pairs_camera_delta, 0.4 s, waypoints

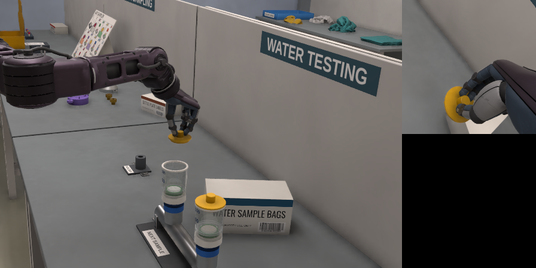R -49 -8 1177, -4 94 35, 78 -18 60, 11, tips 13 25 104, 20 48 105, 5 49 105, -8 36 47, -19 35 43. Base. Camera 607, 5 -94 -35

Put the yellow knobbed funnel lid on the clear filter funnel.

position x=+1 y=+10 z=-114 rotation rx=+0.1 ry=+0.0 rz=+0.5 grip=-11 thumb thumb_x=+1 thumb_y=+8 thumb_z=-2 index index_x=-1 index_y=-4 index_z=-1 middle middle_x=+0 middle_y=-3 middle_z=-1 ring ring_x=+0 ring_y=+0 ring_z=+0 little little_x=+0 little_y=+0 little_z=+0 | base forward=+0 left=+0 turn_left=+0.0
